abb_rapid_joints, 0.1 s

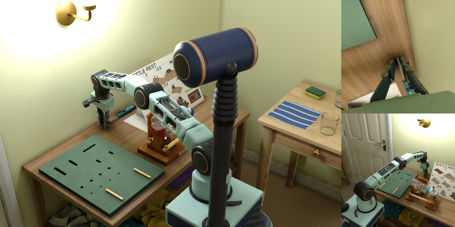R joints 15 74 7 33 -14 60 -95, 772 -196 810, 21 -15 -97, 98 -3 21, 20. Torso joints 308. Base. Camera -569 975 1964, 53 -66 -53, -78 -62 0
MoveAbsJ [14.6,74.2,6.8,32.5,-13.9,60.2,-95.4], vmax, fine, tool0;
g_MoveTo 19.6;
Set_torso [308.3];
Set_base [0.0,0.0,0.0];

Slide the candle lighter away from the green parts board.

MoveAbsJ [14.3,69.4,6.7,37.9,-13.9,60.5,-94.5], vmax, fine, tool0;
g_MoveTo 59.5;
Set_base [-0.1,0.1,0.0];
